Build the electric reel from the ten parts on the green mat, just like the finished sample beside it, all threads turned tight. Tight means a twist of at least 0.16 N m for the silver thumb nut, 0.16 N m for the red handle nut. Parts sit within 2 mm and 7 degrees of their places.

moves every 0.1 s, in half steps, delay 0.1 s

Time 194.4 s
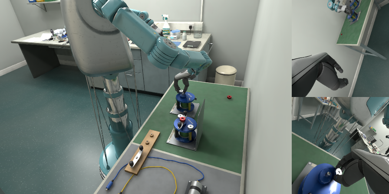C533 R534641481500600500431500572014t513532624i523561625m505562624e508564425 L516613627525594524431500572011t516472624i516435625m506457574e422547650

hold
hold
Rt506520493i499492497m500491496
R500500500500496500500t502507498i499497499m500497499
R500500500500492500500t500499500i500501500m500501500
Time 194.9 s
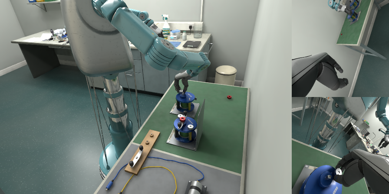C533 R534641481500600500439500579014t512532624i524561625m506562624e505564421 L516613627525594524431500572011t516472624i516435625m506457574e422547650

R500500502500490500500t500499500i500501500m500501500
R500500502500486500500t500499500i500502500m500502500
R500500500500476500500t500498500i500502500m500502500
R500500500500450500500t500497500i500504500m500503500
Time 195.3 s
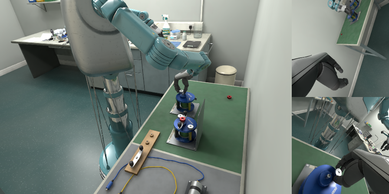C533 R534641482500600500433500574019t512529624i524563625m506563625e506564423 L516613627525594524431500572011t516472624i516435625m506457574e422547650

R500500500500424500500i500503500m500502500
R502500500500410500500t501498500e541500563
R502500500500408500500t502499500i500501500m500501500
R500500500500408500500t503499500i500501500
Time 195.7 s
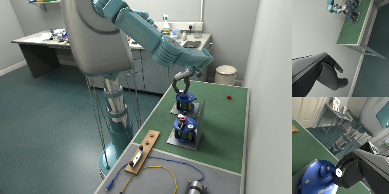C533 R534641482500600500406500534025t512526624i524566625m506566625e513565433 L516613627525594524431500572011t516472624i516435625m506457574e422547650

R500500500498414500500t502500500m501501500
R500500500498442500500
R500500500500474500500
R500500500500492500500
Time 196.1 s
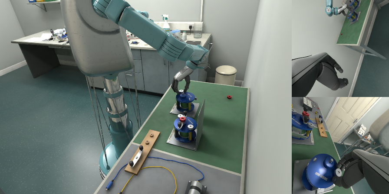C533 R534641482500600500403500477026t514526624i524567625m506567625e517565442 L516613627525594524431500572011t516472624i516435625m506457574e422547650

Ri500501500
hold
hold
R500500498t501504500i500496500m500496500
hold
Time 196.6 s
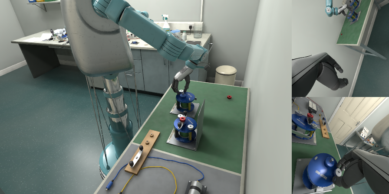C533 R534641482500600500404500473027t514526624i524568625m507567625e518565443 L516613627525594524431500572011t516472624i516435625m506457574e422547650

R500500498m500496500
Rt500501500i500496500m500496500
Rt500498500m500501500
Ri500496500m500501500
R500500500500508500500t500499500i500496500
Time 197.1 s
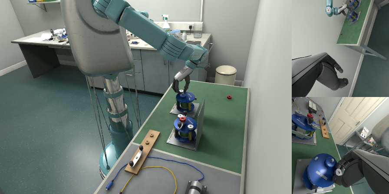C533 R534641481500600500404500473020t515528624i524562625m507563625e518565443 L516613627525594524431500572011t516472624i516435625m506457574e422547650

R502500502500516500500i500496500
R502500502500528500500t501514497i499494498m499494498
R504502504500536500500t503529489i497487494m499486494
R504500504500546500500t505539481i496481491m499481490
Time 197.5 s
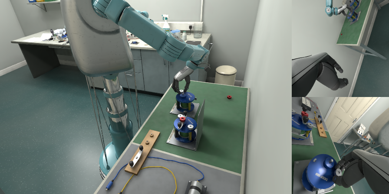C533 R534641481500600499401500485017t515529624i524560626m506564625e517565441 L515613627525594524431500572011t516472624i516435625m506457574e422547650

R502500504500548498500t504532485i496483493m499483492
R502500504502532498500t506534483i496482492m498481491
hold
hold
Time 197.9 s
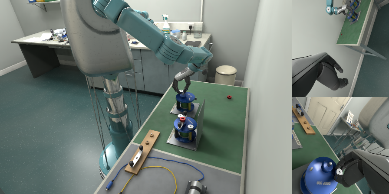C533 R535641481500600499401500514013t512533623i523559625m505563625e515565437 L515613626525594524431500572011t516472624i516435625m506457574e422547650

R501498508
R501498508500506500500e504494500
R501498506500528500500
R501498506502548498500
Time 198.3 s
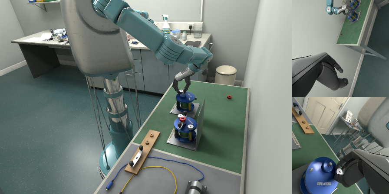C533 R535641481499600499401500516012t512533623i523559625m503562624e515565437 L516613627525594524431500572011t516472624i516435625m506457574e422547650

R501498506502536498500
hold
R503498506502504500500
hold
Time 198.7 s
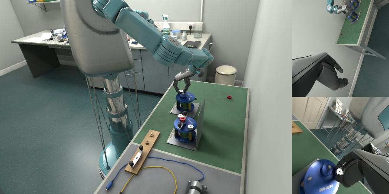C533 R534641481499600499407500537012t511534623i524559625m502562624e513565432 L515613626525594524431500572011t516472624i516435625m506457574e422547650

hold
R500500500500500500500t510533484i496481491m503481490
hold
hold
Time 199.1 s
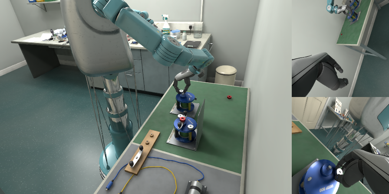C533 R534641481499600500408499538012t511534623i523559625m504563625e512565432 L515613627525594524431500572011t516472624i516435625m506457574e422547650

hold
Rt512535483i499482492
hold
hold
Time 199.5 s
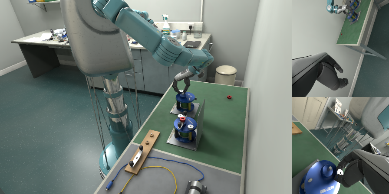C533 R534641480498600499408499538011t515534623i521557624m510564625e512565432 L515613627525594524431500572011t516472624i516435625m506457574e422547650

Rt497519489i499486495m496481492
Rt497515491i499487495m496483493
Rt495504497i501495498m496489495
Rt492485503i502507501m498500499
